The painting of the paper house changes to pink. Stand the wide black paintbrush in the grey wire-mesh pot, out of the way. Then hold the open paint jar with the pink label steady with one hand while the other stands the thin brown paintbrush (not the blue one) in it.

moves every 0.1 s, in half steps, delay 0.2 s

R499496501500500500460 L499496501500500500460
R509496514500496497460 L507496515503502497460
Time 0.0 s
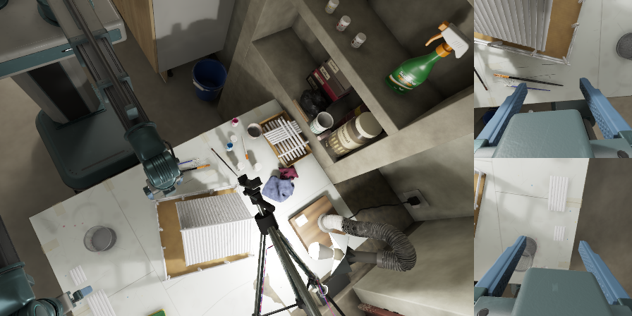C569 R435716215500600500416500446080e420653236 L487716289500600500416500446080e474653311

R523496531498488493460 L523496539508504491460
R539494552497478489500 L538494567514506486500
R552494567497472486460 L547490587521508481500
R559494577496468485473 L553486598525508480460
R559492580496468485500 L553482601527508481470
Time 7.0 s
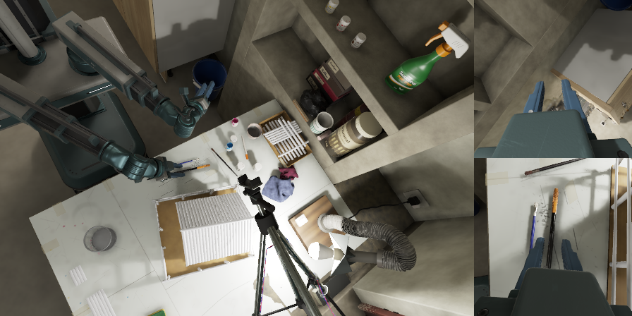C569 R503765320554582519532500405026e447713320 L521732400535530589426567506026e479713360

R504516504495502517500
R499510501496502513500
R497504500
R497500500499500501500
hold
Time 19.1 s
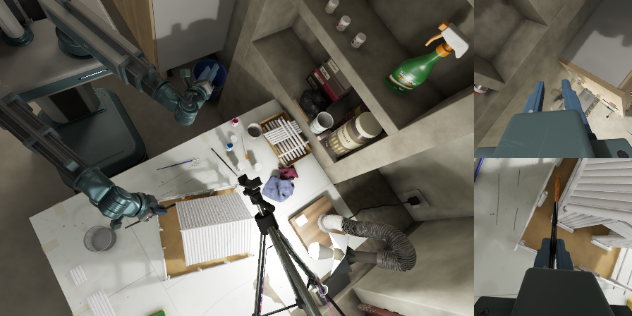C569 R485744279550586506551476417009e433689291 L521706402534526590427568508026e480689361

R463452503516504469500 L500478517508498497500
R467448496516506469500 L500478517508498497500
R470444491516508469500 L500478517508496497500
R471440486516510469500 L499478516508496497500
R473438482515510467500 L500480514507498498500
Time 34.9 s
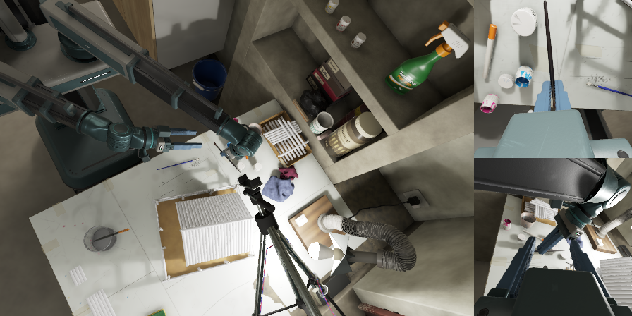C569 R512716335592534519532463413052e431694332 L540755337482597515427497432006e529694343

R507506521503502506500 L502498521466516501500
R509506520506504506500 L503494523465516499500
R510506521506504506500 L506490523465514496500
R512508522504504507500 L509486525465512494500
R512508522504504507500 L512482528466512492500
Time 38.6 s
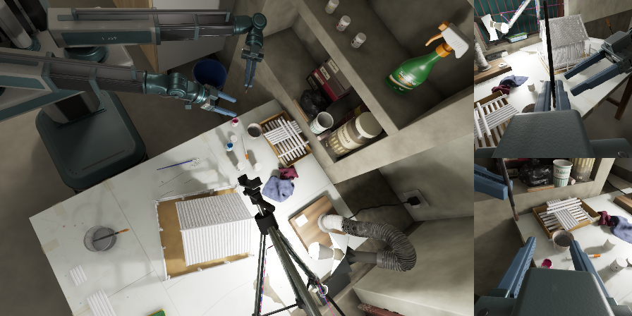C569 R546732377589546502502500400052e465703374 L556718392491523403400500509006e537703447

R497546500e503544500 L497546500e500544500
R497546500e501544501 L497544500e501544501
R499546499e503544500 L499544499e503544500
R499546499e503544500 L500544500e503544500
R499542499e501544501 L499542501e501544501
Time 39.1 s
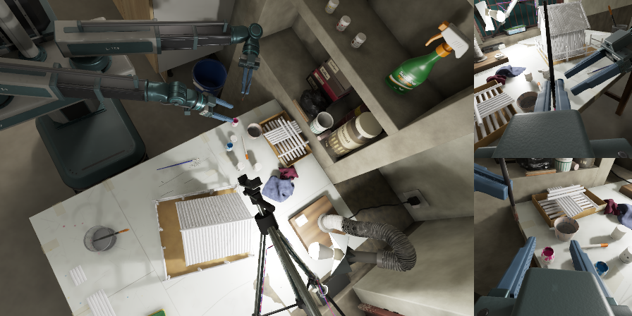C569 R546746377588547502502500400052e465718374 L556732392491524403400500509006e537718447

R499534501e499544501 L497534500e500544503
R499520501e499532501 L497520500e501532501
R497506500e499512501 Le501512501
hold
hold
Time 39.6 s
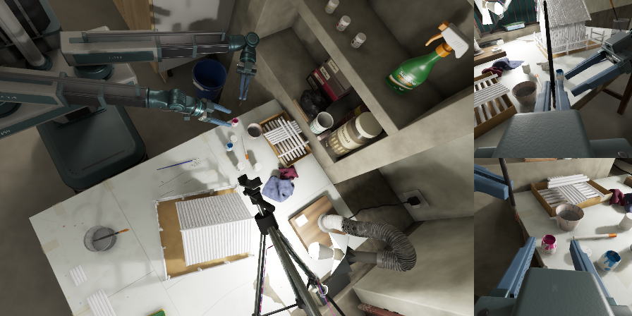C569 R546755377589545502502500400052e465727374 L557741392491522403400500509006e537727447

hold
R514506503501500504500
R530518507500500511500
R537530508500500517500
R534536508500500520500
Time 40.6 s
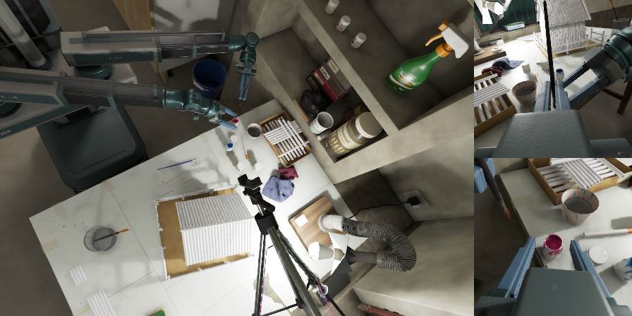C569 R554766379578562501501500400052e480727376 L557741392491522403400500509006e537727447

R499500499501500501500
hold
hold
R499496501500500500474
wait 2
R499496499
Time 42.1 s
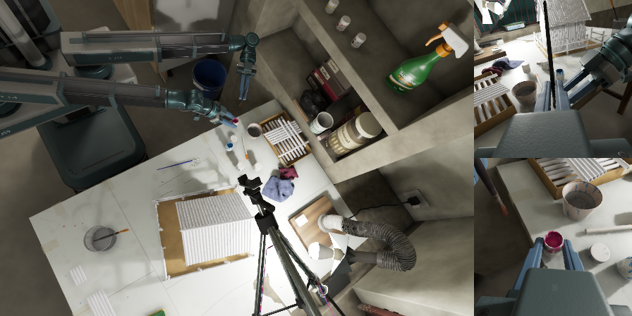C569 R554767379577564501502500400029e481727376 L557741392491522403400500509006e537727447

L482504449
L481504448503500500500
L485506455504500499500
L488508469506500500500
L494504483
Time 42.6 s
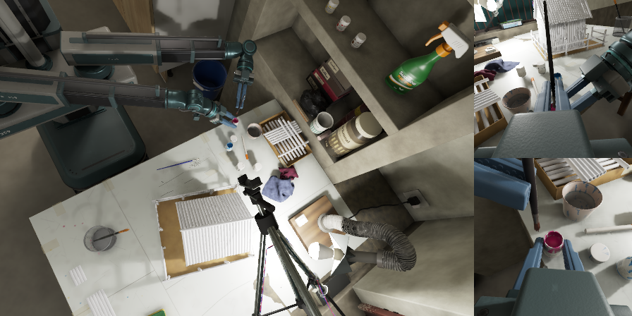C569 R554767379577564501502500400029e481727376 L553743380491525404400500509006e533727437

hold
hold
hold
L500502494501498499500
L504510490507498498500
L504516490510500498500
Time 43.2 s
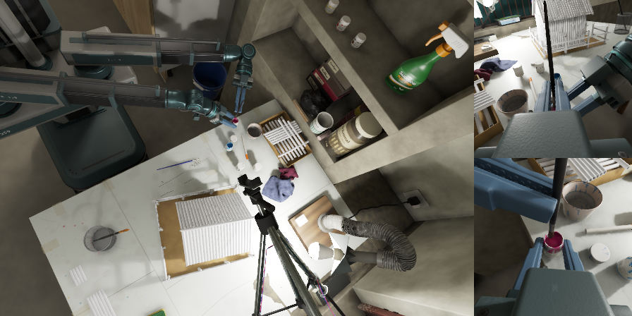C569 R554767379577564501502500400029e481727376 L552744378491527404400500510006e533727435

L501520493510500498500
L497520494511500497500
L496520496513500498500
L497520497511500500500
L500518497511500500500
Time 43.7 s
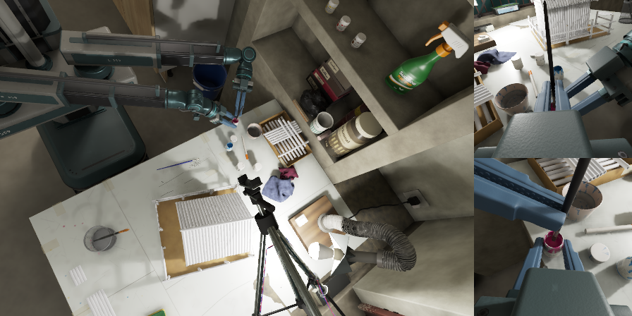C569 R554767379577564501502500400029e481727376 L553750376492536407400501509006e533727431

L499518499511500497500
L497516497510500498500
L497508497507500498500
hold
hold
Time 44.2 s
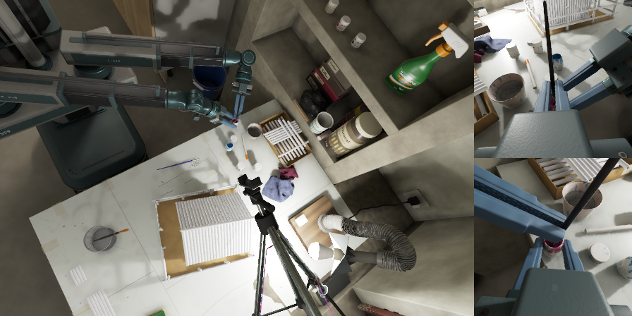C569 R554767379577564501502500400029e481727376 L553755375492545411400500509006e532727428

L499496501
hold
hold
L497496500500500500520
hold
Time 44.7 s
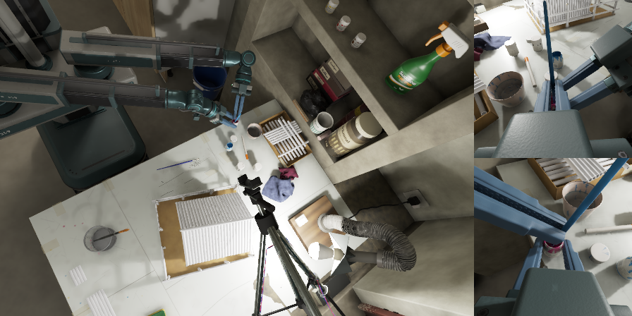C569 R554767379577564501502500400029e481727376 L553755375492545411400501509006e532727428

hold
hold
hold
hold
hold
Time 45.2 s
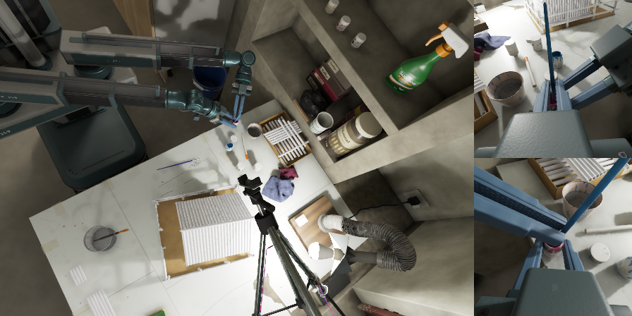C569 R554767379577564501502500400029e481727376 L553756375492545411400501509023e532727428

hold
hold
hold
L500494520499500501500
L502490544497500500500
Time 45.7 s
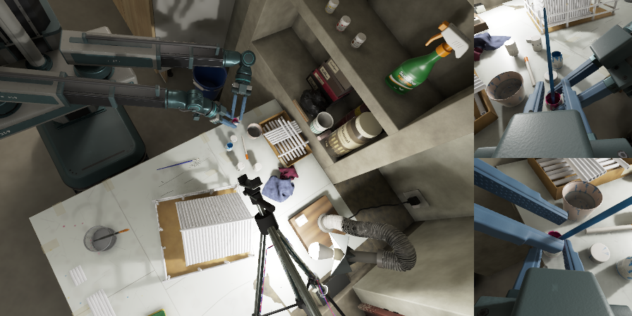C569 R554767379577564501502500400029e481727376 L553756375492545411400501509026e532727428

L505488566494500500500
L506486578494500500500
L505484575493500502500
L504482565493500502500
L502482549493502502500
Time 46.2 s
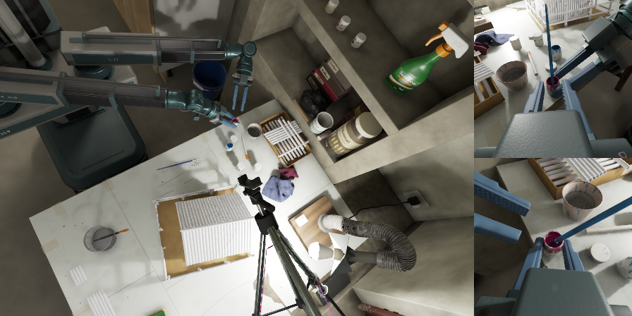C569 R554767379577564501502500400029e481727376 L554754388492543410400500509026e534727440

L502482532492502500500
L500486517
hold
hold
hold
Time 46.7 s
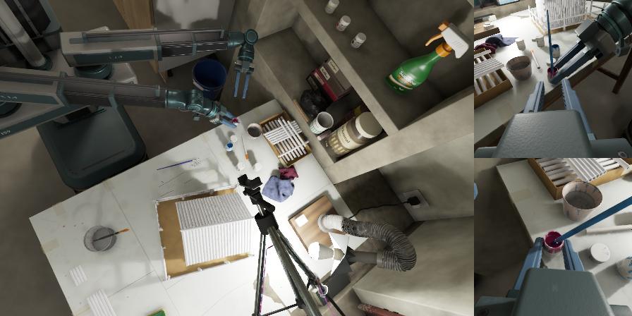C569 R554767379577564501502500400029e481727376 L556750400491537408400500509026e536727451

hold
hold
L499496499
hold
L499496499
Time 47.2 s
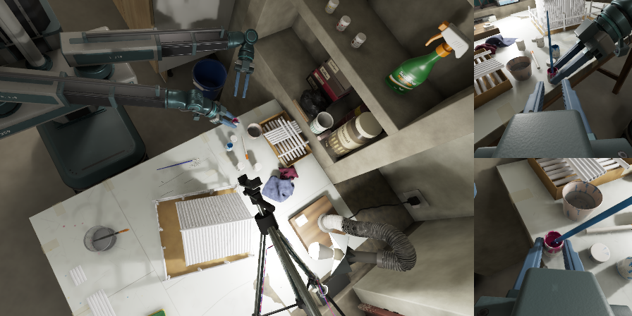C569 R554767379577564501502500400029e481727376 L556750400491537408400500509026e536727451

hold
hold
hold
R497496500500500500523
hold
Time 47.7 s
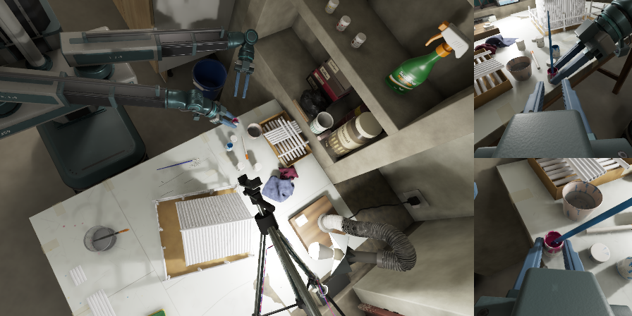C569 R554767379577564501502500400029e481727376 L556750400491537408400500509026e536727451

hold
hold
hold
hold
hold
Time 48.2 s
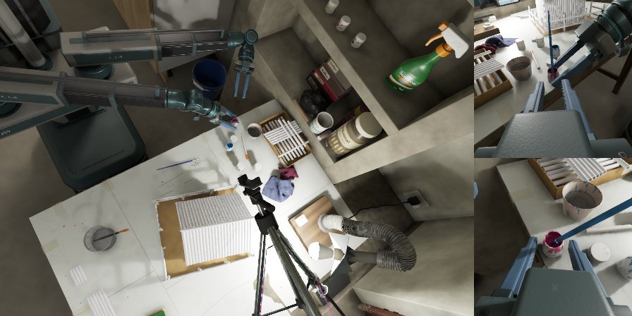C569 R554767379577564501502500400052e481727376 L556750400491537408400500509026e536727451

hold
R480490500499500496500
R460484501500500492500
R439474500501500487500
R428468497500500483500
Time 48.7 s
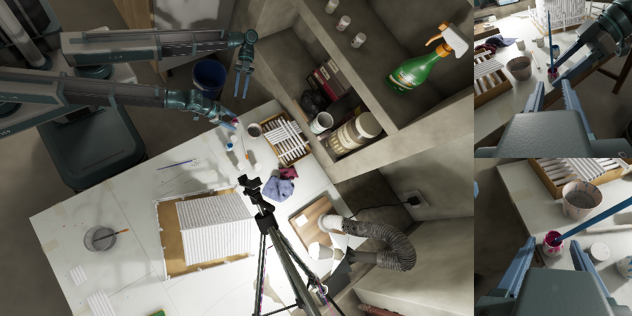C569 R552766379578563501502500400052e476727376 L556750400491537408400500509026e536727451

R422460497498500479500
R428454500501498476500
R443452501501498476500
R462454499500500477500
R479462499500500483500
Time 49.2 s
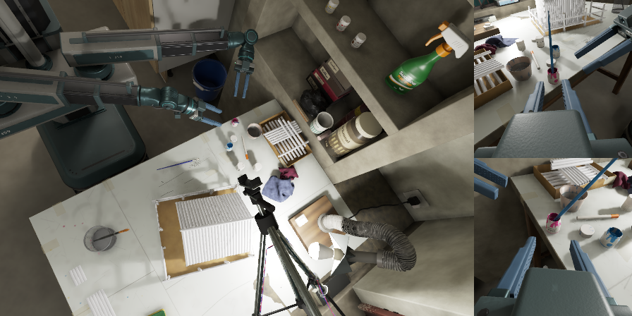C569 R535758378587550502502500400052e455727375 L556750400491537408400500509026e536727451

R490472499500500486500
R497484500
R499492501
hold
hold
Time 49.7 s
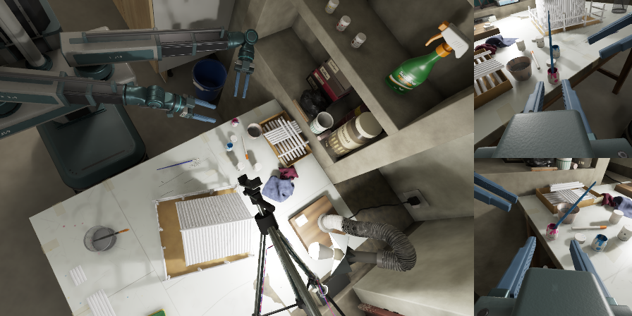C569 R529750378593537502502500400052e446727375 L556750400491537408400500509026e536727451

hold
hold
hold
hold
hold
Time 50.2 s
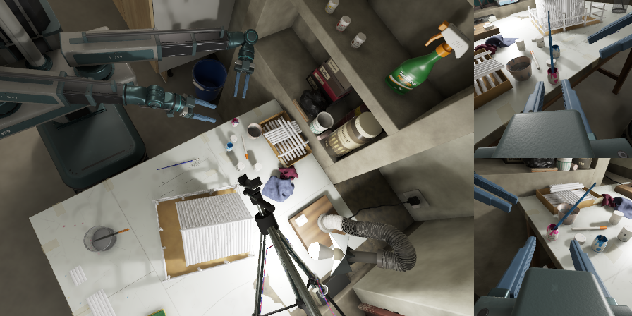C569 R529750378593537502502500400052e446727375 L556750400491537408400500509026e536727451

hold
hold
hold
hold
hold
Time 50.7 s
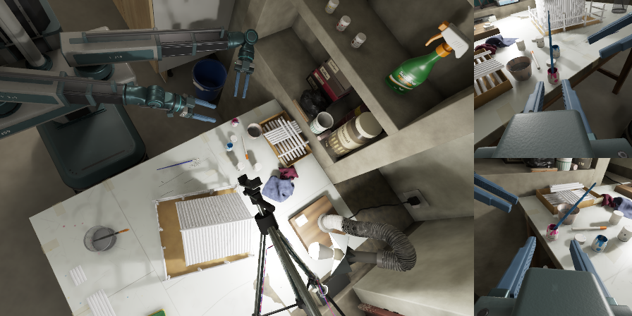C569 R529750378593537502502500400052e446727375 L556750400491537408400500509026e536727451

hold
hold
hold
hold
hold
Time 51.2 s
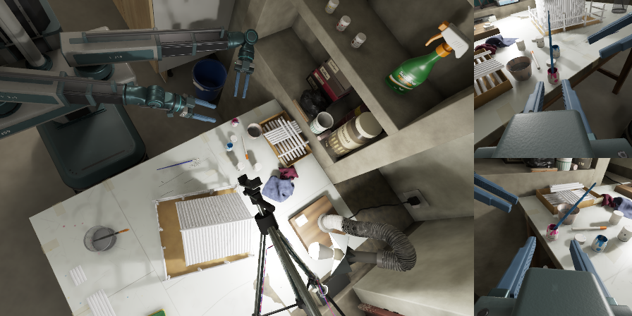C569 R529750378593537502502500400052e446727375 L556750400491537408400500509026e536727451

done
